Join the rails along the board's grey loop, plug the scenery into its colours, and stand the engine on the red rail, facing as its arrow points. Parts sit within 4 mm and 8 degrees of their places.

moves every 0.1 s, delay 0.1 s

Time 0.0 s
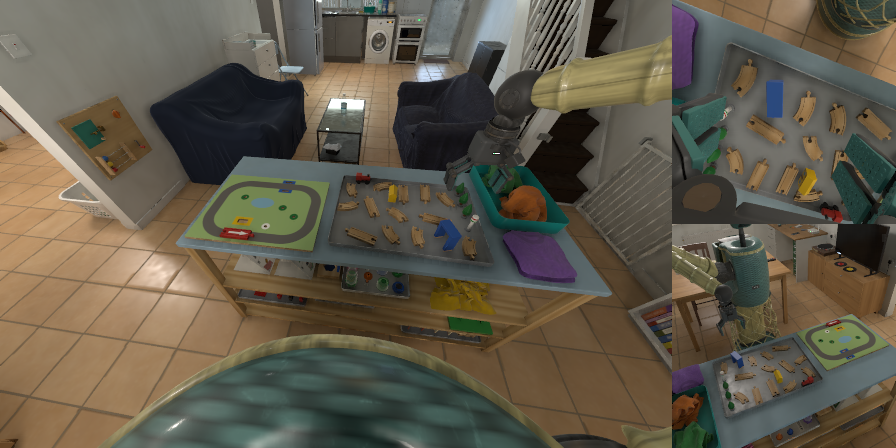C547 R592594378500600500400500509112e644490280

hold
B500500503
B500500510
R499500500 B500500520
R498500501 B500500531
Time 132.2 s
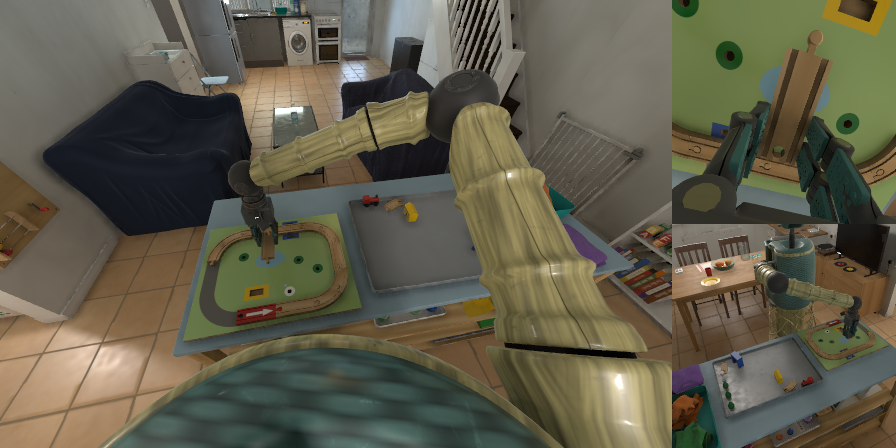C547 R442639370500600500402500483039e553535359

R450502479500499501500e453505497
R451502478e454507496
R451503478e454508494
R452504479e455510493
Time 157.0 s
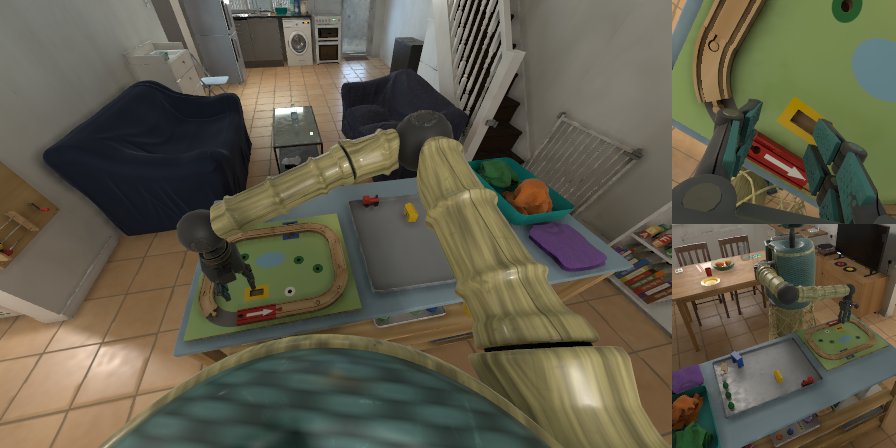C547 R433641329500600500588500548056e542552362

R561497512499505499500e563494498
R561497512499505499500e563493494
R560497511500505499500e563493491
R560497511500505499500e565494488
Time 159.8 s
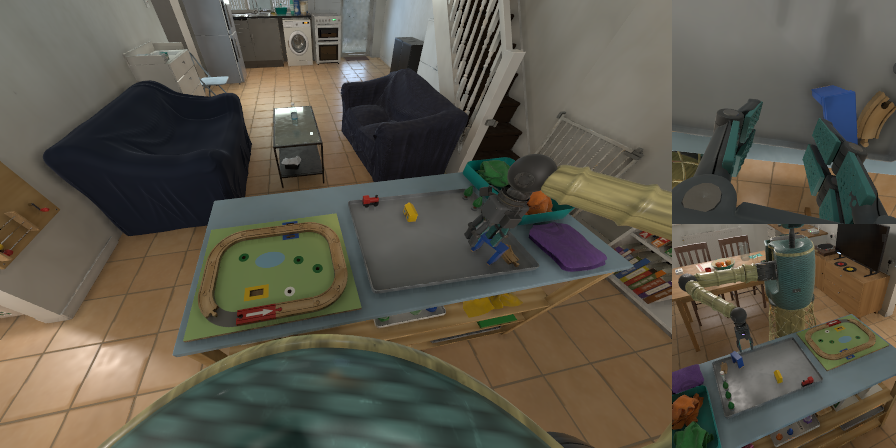C547 R613630362499600499600501501056e679559265

R559497511500504499500
R559499512500504499500
R557504512500505499500
R544518509500504499500
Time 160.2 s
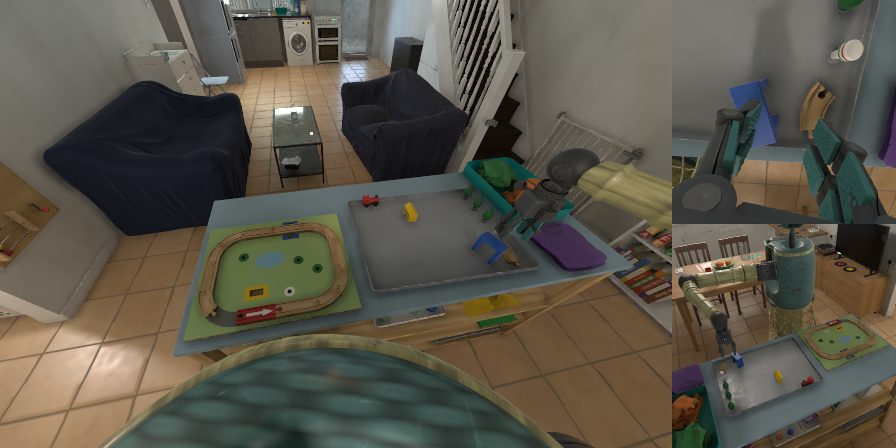C547 R639629367499600500600501494056e682563256

R529531506
R513536504500501499500
R503534502
R498526501
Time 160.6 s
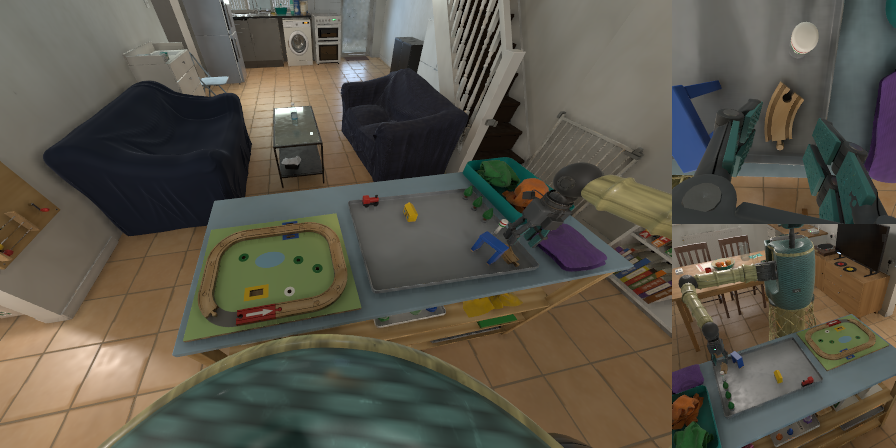C547 R650642369499600499600501491056e682564255

R498517500
R499508500
hold
hold
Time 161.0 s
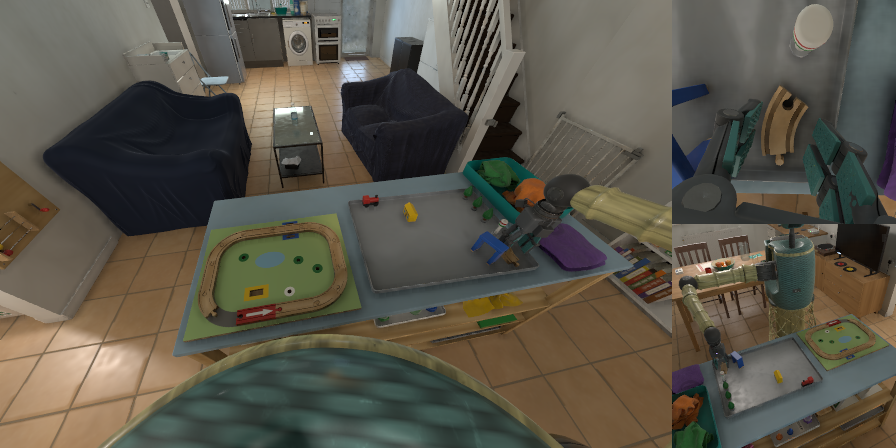C547 R650649369500600499600500491056e681565257

hold
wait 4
R498505500
R497511500
R498514500e500505502
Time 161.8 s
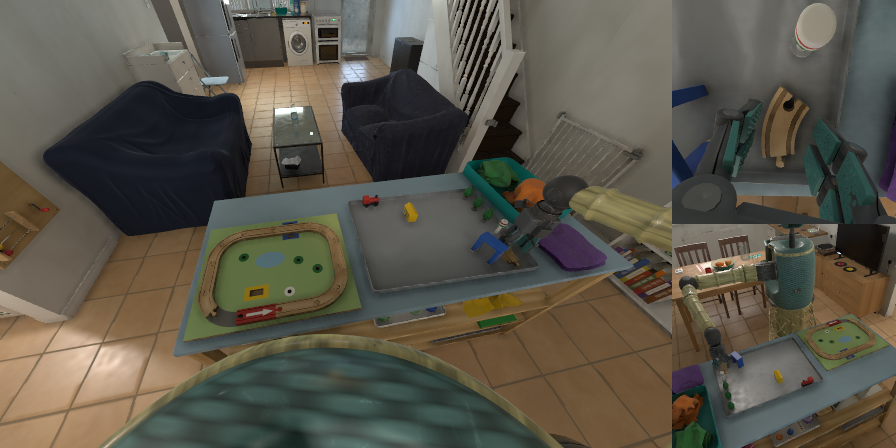C547 R649651370500600499600500491056e681565257

R499513500
R499510499
R499506500501500500500
hold
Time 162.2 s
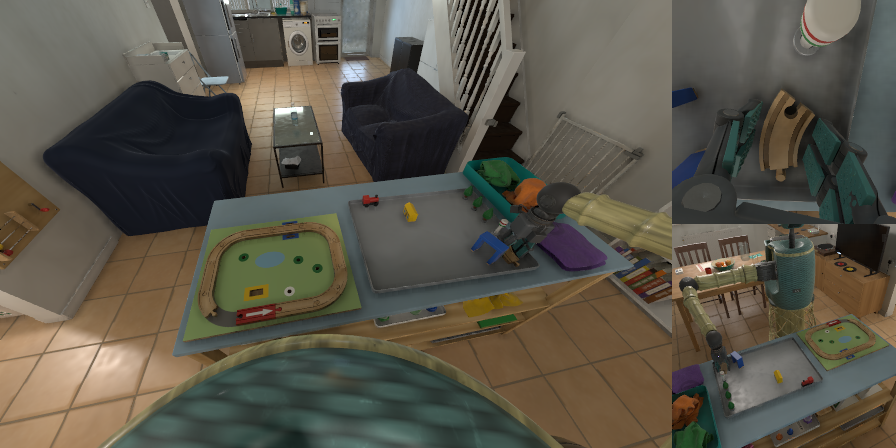C547 R649656369500600499600500491056e681567258

hold
hold
R499500500500500500460
R499500500500500500460
R500499500500500499460
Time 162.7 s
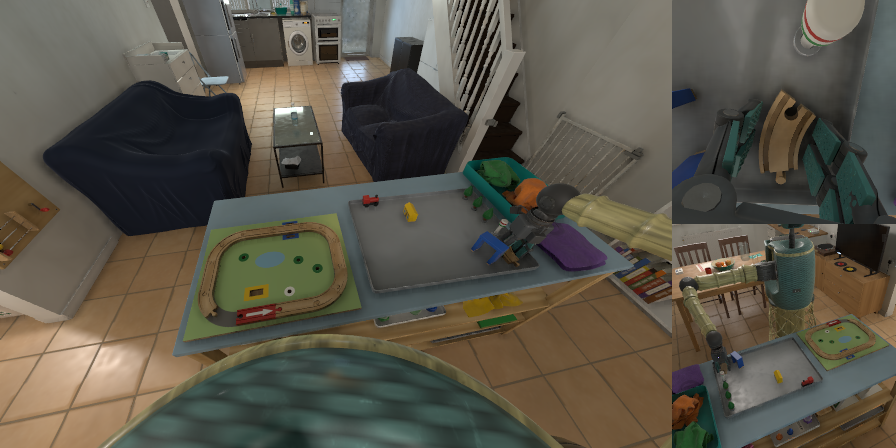C547 R649656370500600500600500491055e681567258

R500499500500500499490
R499499500500500500490
R499499500500500500490
hold
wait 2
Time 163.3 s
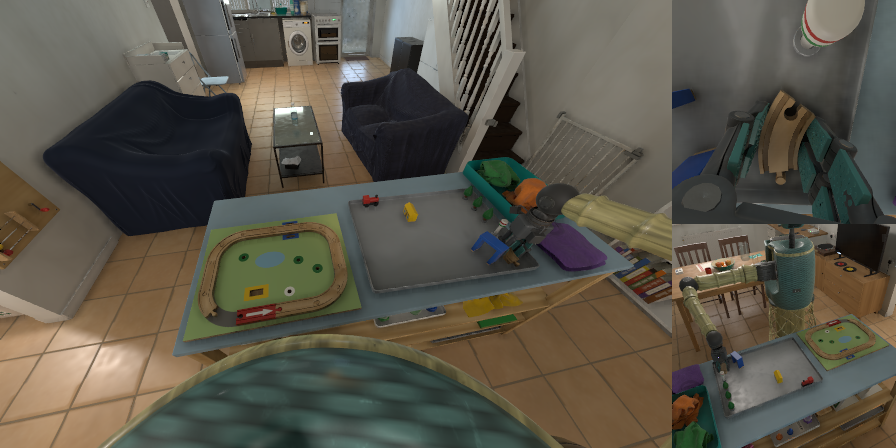C547 R649656370500600500600500491043e681567258

hold
R499488499
R499475499
R499461500
R498454499
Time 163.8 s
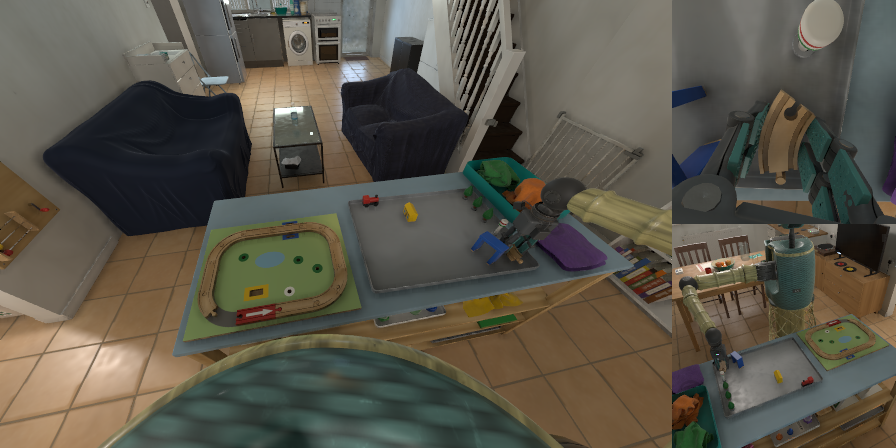C547 R649649369500600500600500491043e681566257

R490452498499498500500
R480457495499496500500
R464473492500494500500e499497503
R452488489500492500500e499500506
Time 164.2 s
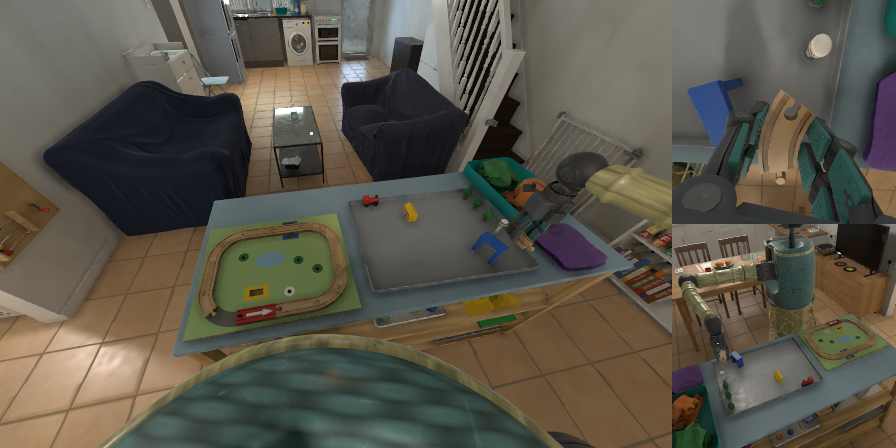C547 R643631368500600500600500495043e682563254

R446498487499491500500
R445501487499490501500
R444503486500490501500
R444503486500490501500
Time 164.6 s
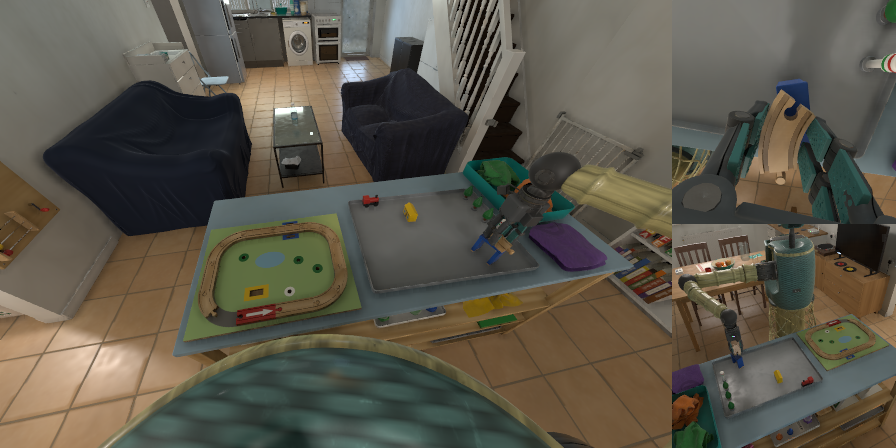C547 R621630362500600500600500509043e681562258

R445503487500491501500
R445504487500491501500e493494525
R445504487500490500500e493495527
R445503486500490500500
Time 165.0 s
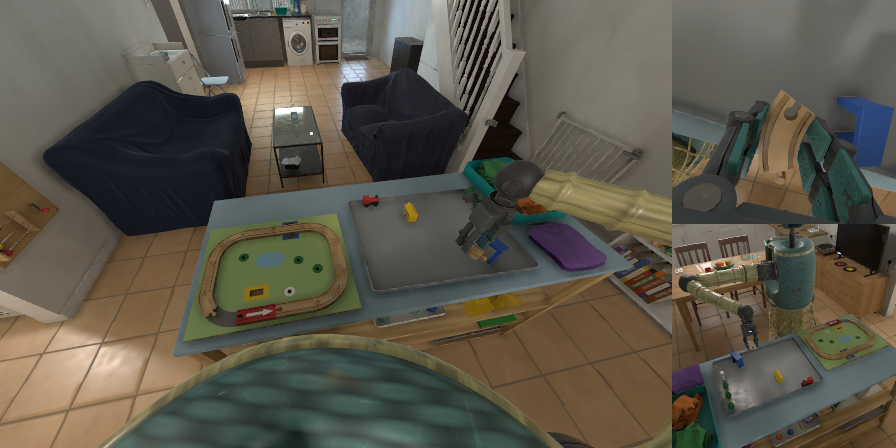C547 R601631358500600500598499520043e679559267

R445503486499490501500
R445503487499491501500
R445503487500491501500e482492540
R446503487500490501500e480494541
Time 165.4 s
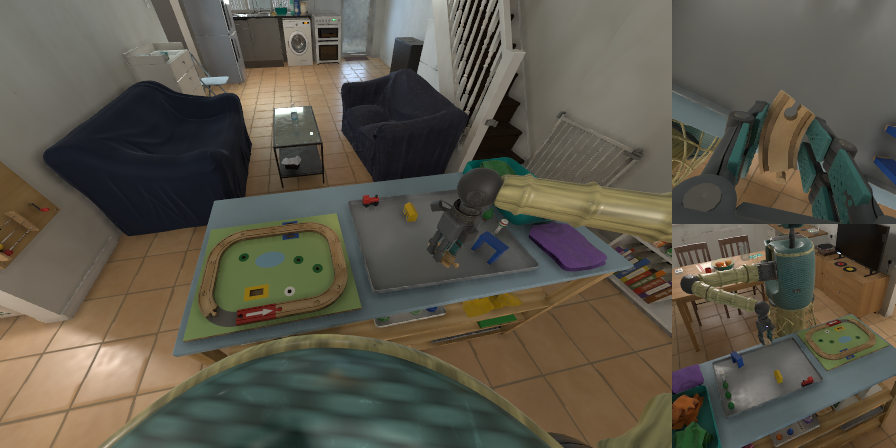C547 R574632351501600500593499536043e673554283

R445504486500490501500e475493545
R445503487500491501500e472491546
R445503487500491501500e468492547
R445503486500490501500e466494547
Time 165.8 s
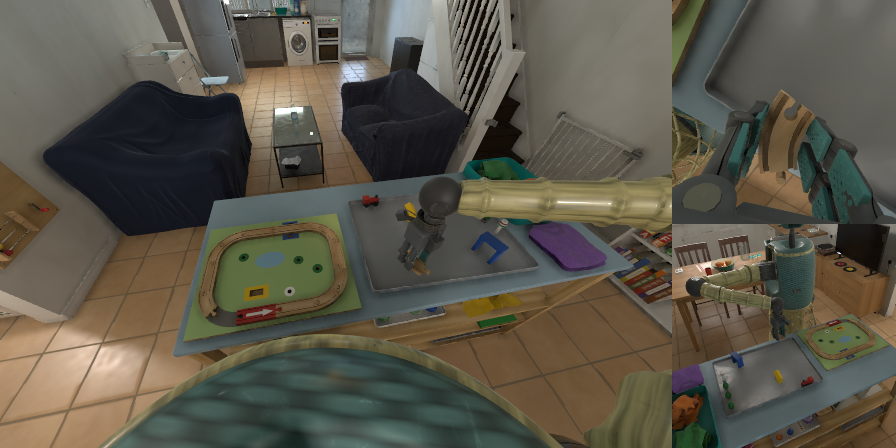C547 R554634346501600501588499547043e663551301

R445503487500490501500e461494548
R446503487499491501500e459494546
R446503487499491501500e455495545
R446503487500490501500e450498544
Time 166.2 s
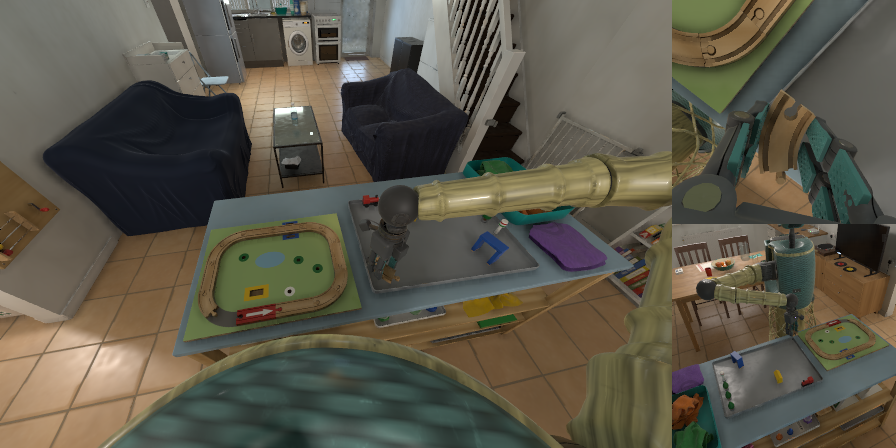C547 R528635340500600500580500560043e646547322

R445502487500490500500e448498543
R445503487500491501500e446499539
R446503487500491501500e445499535
R446503486500491501500e443501533
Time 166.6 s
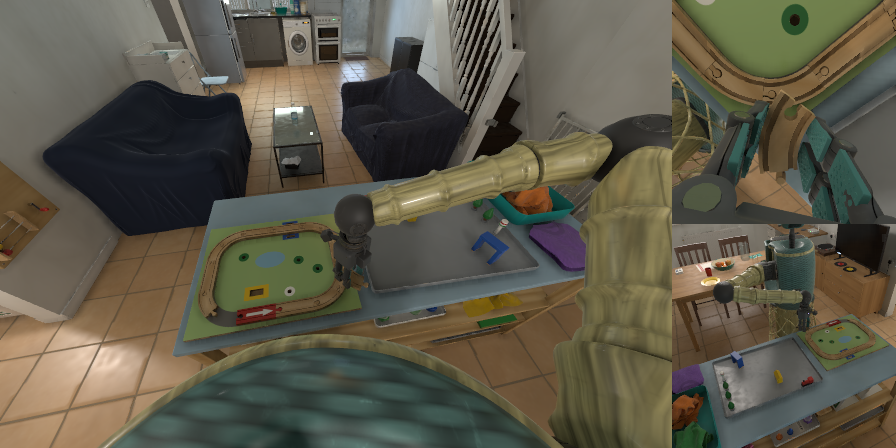C547 R505636334500600500570500571043e624546341

R446503486500490501500e442504530
R446502487500490501500e442504526
R446503487500491501500e440504522
R446503487500491501500e441505519
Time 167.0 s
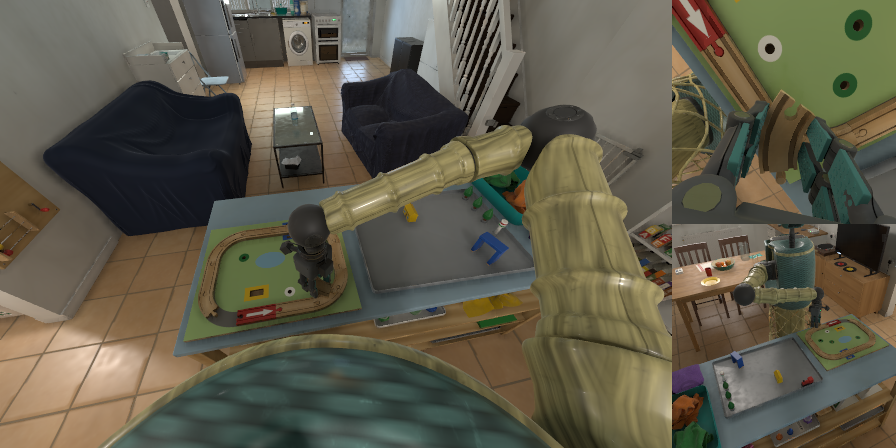C547 R485638329500600500561500580043e598547354

R446502487500490501500e440504515
R446502487500490501500e441505512
R447503487500491500500e441506509
R447503487500491501500e443507506
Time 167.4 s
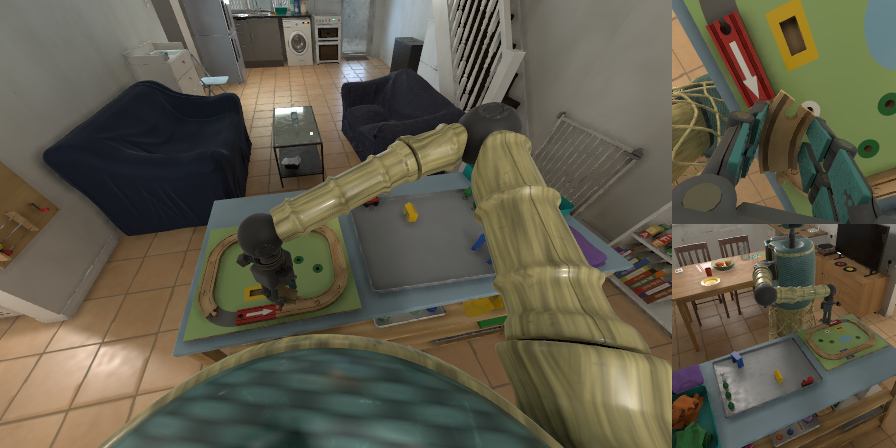C547 R462639323500600500549500587043e571548361

R446503486500491501500e442507503
R446503487500491501500e443506500
R449505488501491501500e447508498
R452507488501491501500e450510496
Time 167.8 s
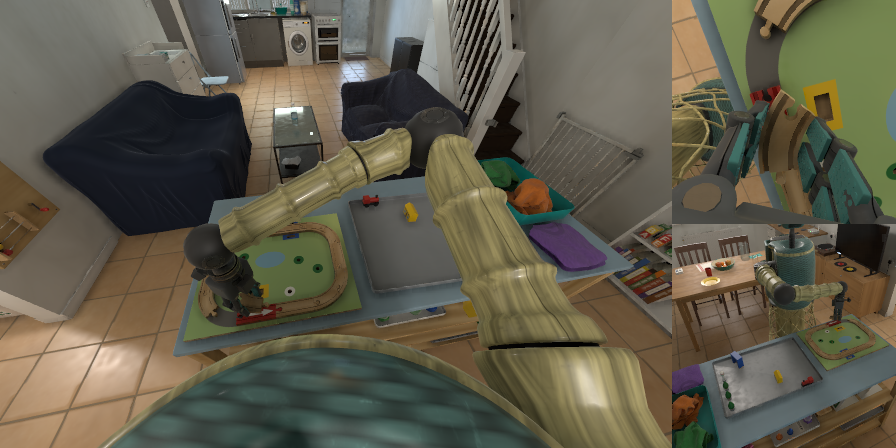C547 R436640317500600499535501594043e546551362

R460510490500493501500e460512496
R469512493500495501500e469511496
R481513496500497501500e480509497
R491512499e491508499
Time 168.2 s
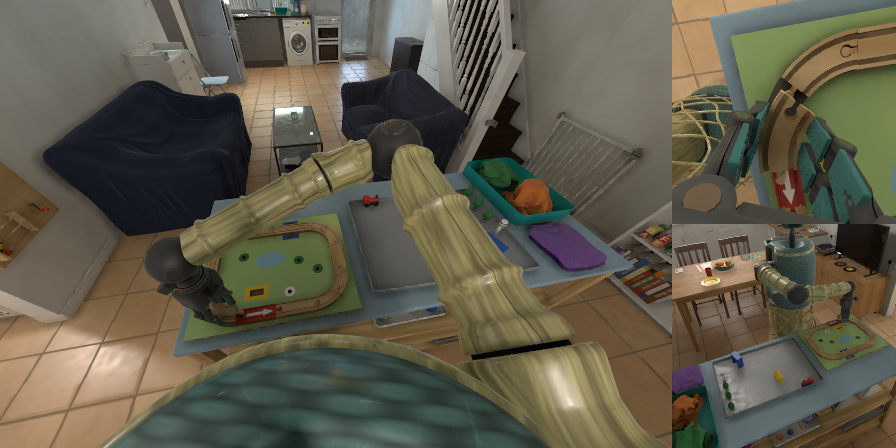C547 R420645313499600500526501597043e528556360

R497508500500499500500
hold
hold
hold
hold
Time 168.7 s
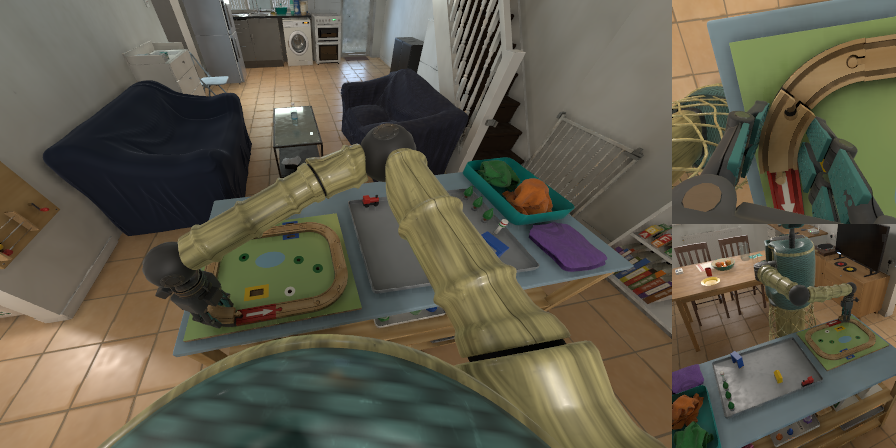C547 R418648312499600500524501597043e525558360

hold
R501500500
R501500501
hold
R500500500
hold
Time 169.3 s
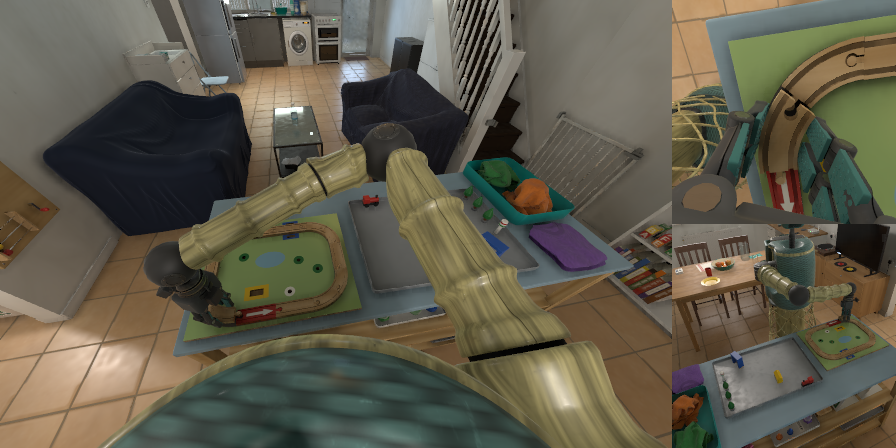C547 R419648313499600500524501597043e525558360

R500501500
R500504500
R500508499
R500508499
R500505500
